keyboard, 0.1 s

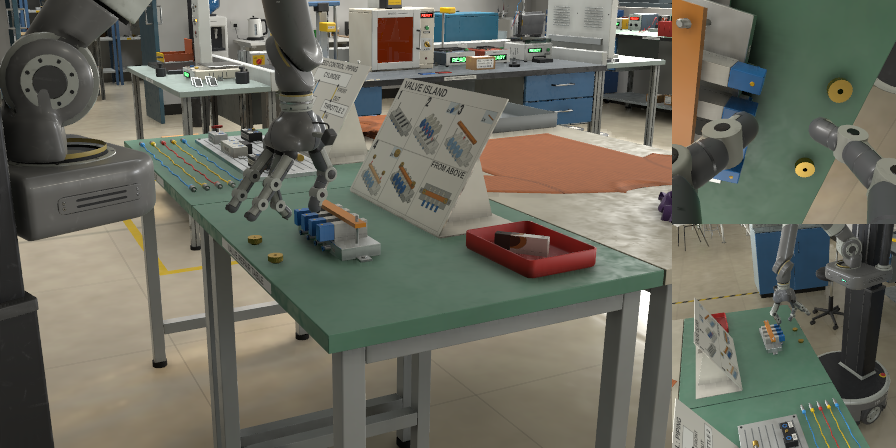R -72 391 1449, 1 100 0, -80 1 -60, 40, tips 0 -33 176, 30 122 159, 0 31 178, -30 125 157. Camera 1289, 0 29 96, 100 1 0

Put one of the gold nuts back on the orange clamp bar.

> a11 f11 s11 q2
